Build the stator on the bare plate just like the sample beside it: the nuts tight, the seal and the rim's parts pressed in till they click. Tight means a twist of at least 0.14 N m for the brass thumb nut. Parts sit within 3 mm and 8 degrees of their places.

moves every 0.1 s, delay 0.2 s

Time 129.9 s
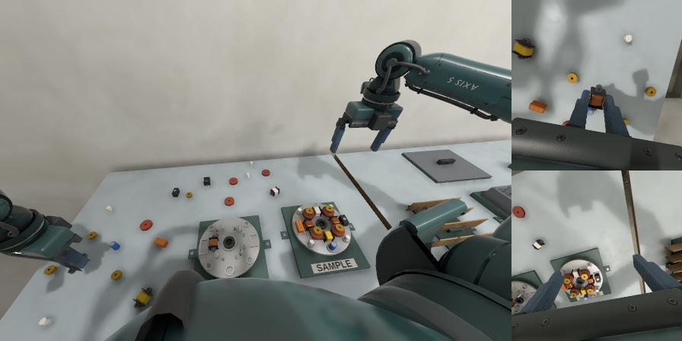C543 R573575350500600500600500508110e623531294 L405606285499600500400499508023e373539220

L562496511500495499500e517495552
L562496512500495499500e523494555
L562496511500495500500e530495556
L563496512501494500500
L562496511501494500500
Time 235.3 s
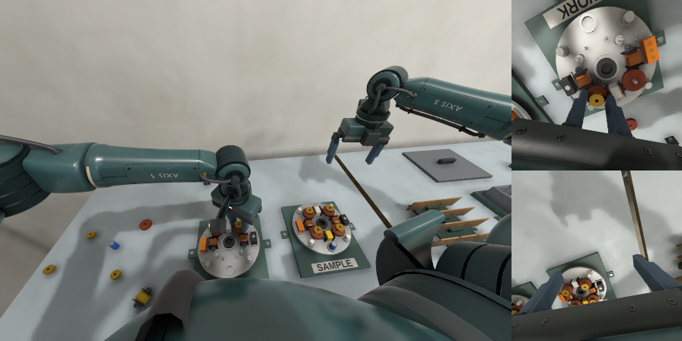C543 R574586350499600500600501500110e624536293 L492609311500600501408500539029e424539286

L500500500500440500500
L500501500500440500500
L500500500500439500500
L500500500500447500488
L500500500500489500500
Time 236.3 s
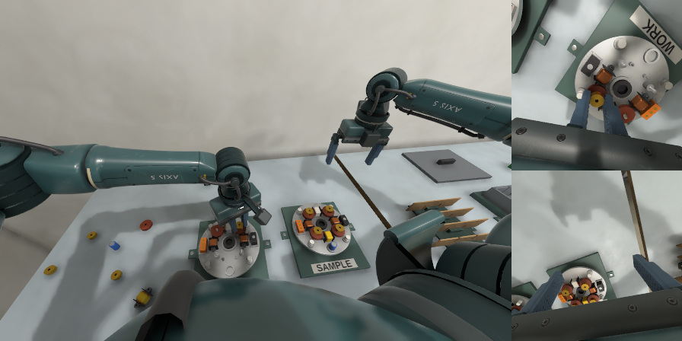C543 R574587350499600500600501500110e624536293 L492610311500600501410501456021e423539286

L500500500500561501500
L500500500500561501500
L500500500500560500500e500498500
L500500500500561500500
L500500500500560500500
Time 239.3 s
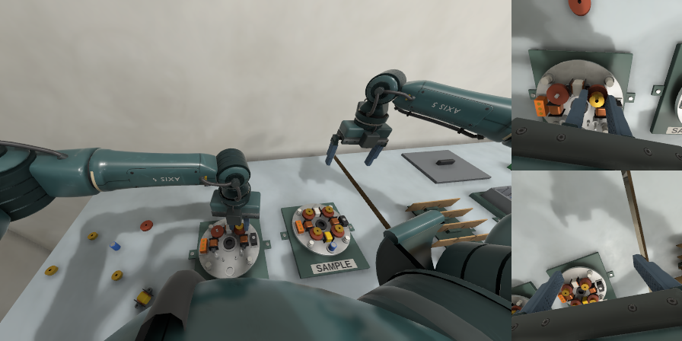C543 R574587350499600500600501500110e624536293 L492611311500600500600500507029e423541286

L500500500500439500500
L500500500500439500500
L500500500500440500500
L500500500500440500500
L500500500500440499500
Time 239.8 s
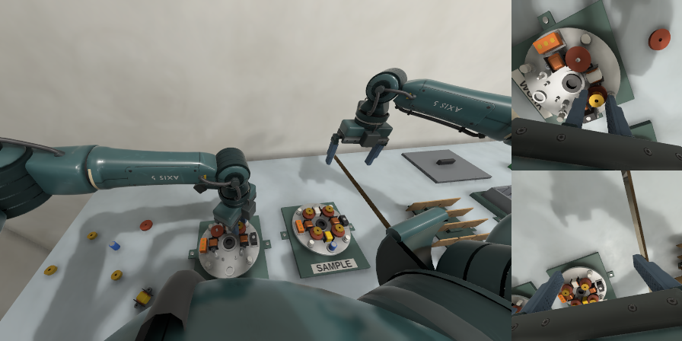C543 R574587350499600500600501500110e624536293 L492610311500600501538499593029e423539286

L500500500500440499500
L500500500500440500500
L500500500500439500500e500498500
L500500500500439499500
L500500500500439499500
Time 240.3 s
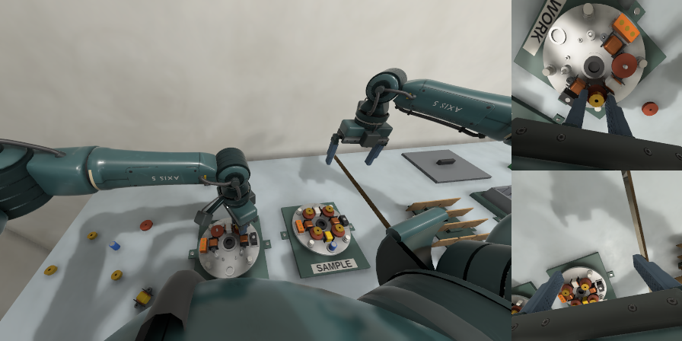C543 R574587350499600500600501500110e624536293 L492610311500600501434499575029e423540286

L500500500499440500500
L500500500499440500500e501496500
L500500500500439500500
L500500500500439500500
L500499500500439500500
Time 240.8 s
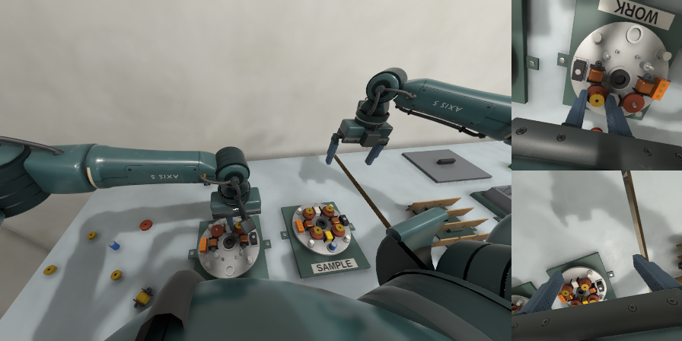C543 R574586350499600500600501500110e624535293 L492609311500600500404501474029e423538286

L500500500500448500488
L500500500500489500500
L500501500500534500500
L500501500500556500500
L500501500500560500500
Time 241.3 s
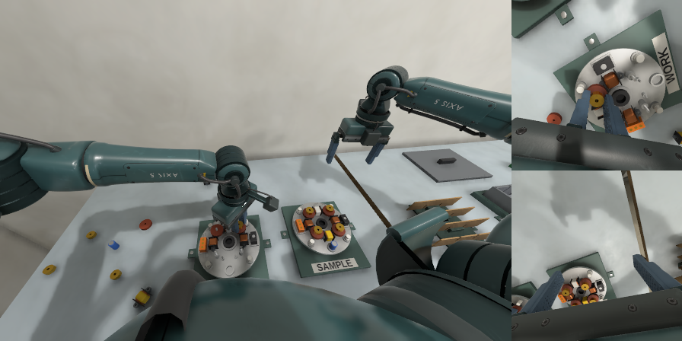C543 R574586350499600500600501500110e624536293 L492609311500600501438501421021e424537286

L500501500500560500500
L500501500500561500500
L500501500500561500500
L500501500501560500500
L500501500501561500500
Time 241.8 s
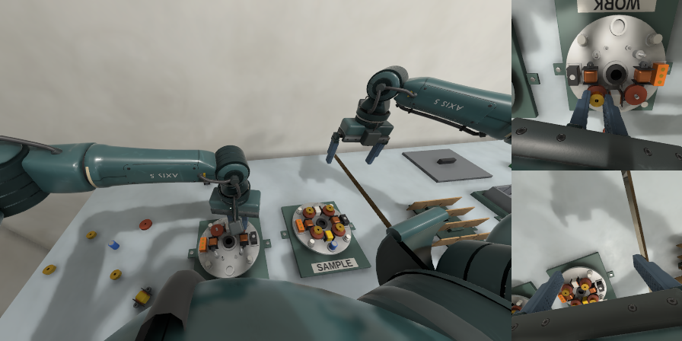C543 R574586350499600500600501500110e624536293 L492609311500600500402500520021e423539286

L500501500500561501500e500496500
L500501500500560501500
L500501500500560501500
L500501500500560500500
L500501500500561500500
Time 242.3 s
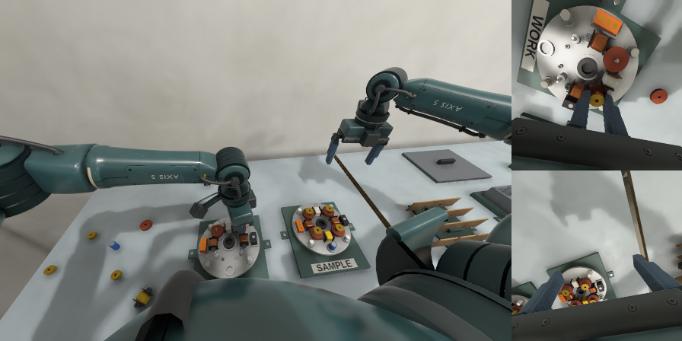C543 R574586350499600500600501500110e624536293 L492610311500600501465500594021e424539286

L500501500500560500500
L500501500501560500500
L500501500501560500500
L500501500500561500500
L500501500500561501500
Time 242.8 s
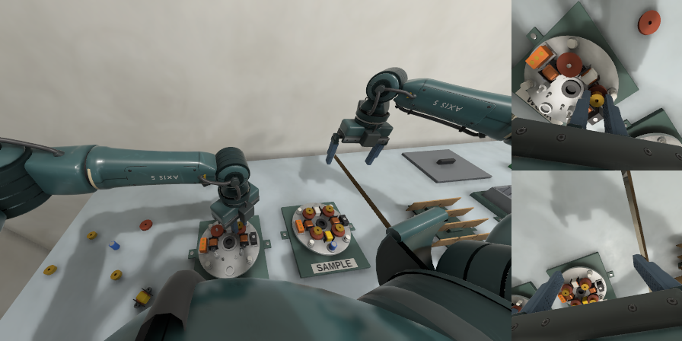C543 R574586350499600500600501500110e624536293 L492610311500600501576499565021e423540286

L500501500500561501500
L500501500500560500500
L500501500500560500500
L500501500500560500500
L500501500500556500500
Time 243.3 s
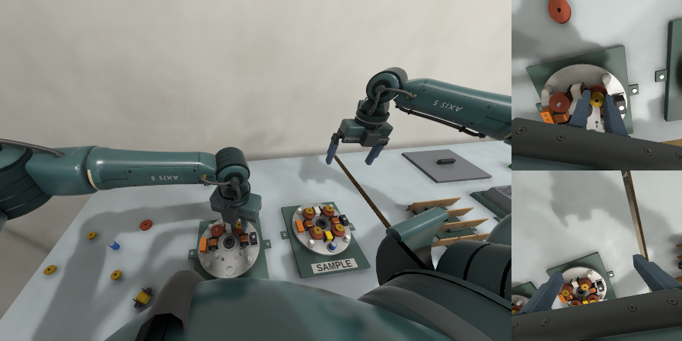C543 R574586350499600500600501500110e624536293 L492610311500600501592500460021e423540286

L500501500500536500500
hold
hold
hold
L500501500500476500510e503496501
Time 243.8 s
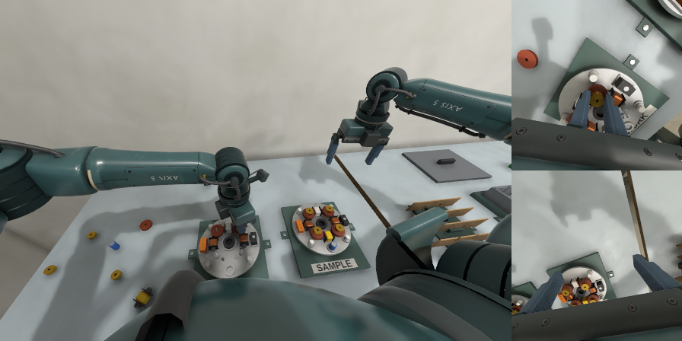C543 R574586350499600500600501500110e624536293 L492610311501600500549500413021e423540286

L500501500500452500508
L500500500500442500500
L500500500500442500500
L500499500500443500500
L500500500500442500500
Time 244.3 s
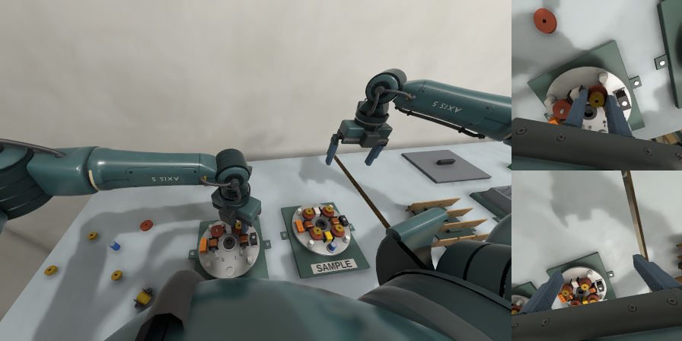C543 R574587350500600500600500500110e624536293 L492611311500600501592500461029e423540286

L500500500500442499500
L500500500500442499500
L500500500500443500500
L500500500500443500500e500498500
Re501504500 L500500501500442500500
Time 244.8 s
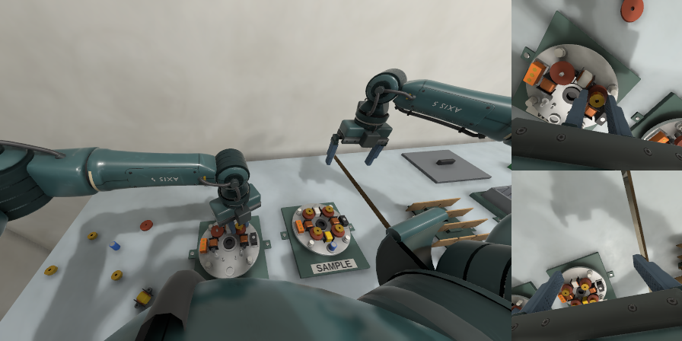C543 R574587350499600500600501500110e624536293 L492611310500600501579499561029e423541286

L500500501500442499500
L500500500500442499500e500499500
L500499500500442500500
L500500500500443500500
L500501500500442500500
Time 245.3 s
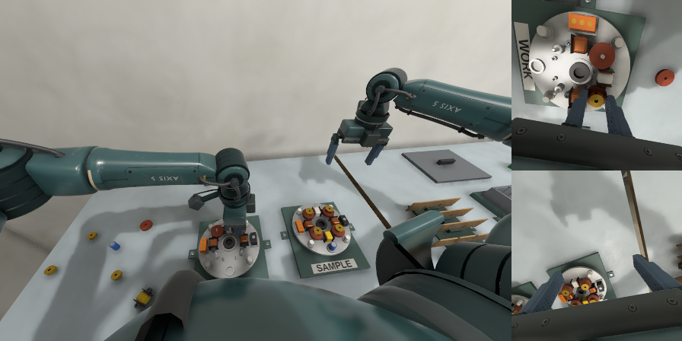C543 R574587350499600500600501500110e624537293 L492611311500600501485499599029e423540286

L500500500500442499500
L500500500500443499500e501496500
L500500500500442500500
L500500499499442500500
L501499500500442499500
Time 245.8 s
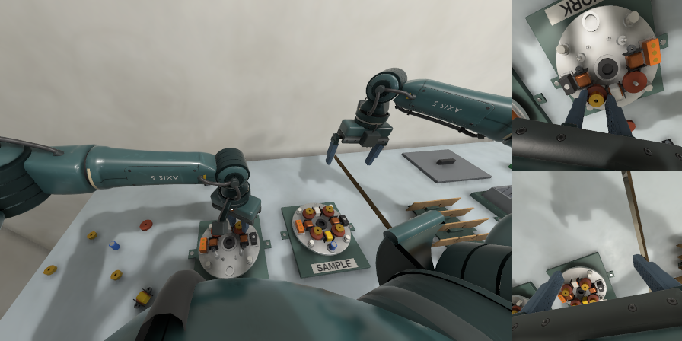C543 R574586350500600500600500500110e624536293 L492610311500600501406500535029e423539286

L500500500500442499500
L500500500500442500500
L500500500499442500500
L500500500500443500500
L500500500500451500484
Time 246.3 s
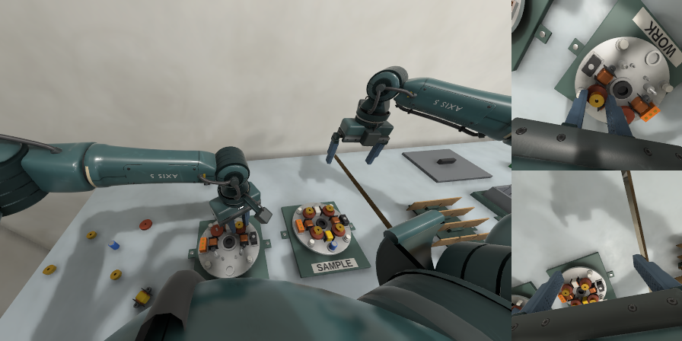C543 R574586350499600500600501500110e624536293 L492610311500600501425501434029e423538286

L500500500500490500500
L500500500500533500500
L500500500500554500500
L500500500500559500500
L500500500500560500500
